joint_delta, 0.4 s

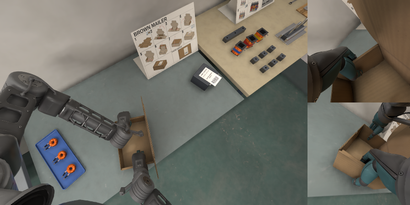R joints -8 16 -72 102 155 58 -138, 173 94 797, -4 -3 -100, 79 61 -5, 35, tips 15 18 125, 21 67 124, 4 69 124, -12 64 122. L joints 51 48 -116 114 5 -83 136, 335 240 819, 2 1 -100, -80 -60 -2, 5, tips 16 -39 122, 21 -59 124, 4 -59 125, -12 -59 121. Torso joints 505. Base. Head 26 69. Camera 211 25 1643, 33 16 -93, 44 -90 0

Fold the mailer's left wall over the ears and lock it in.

R502495501489506506497501t500502500i500503501m500500501r500500500 L501504502507500497499523t500513502i500488501m500489500r500488501 B500500500
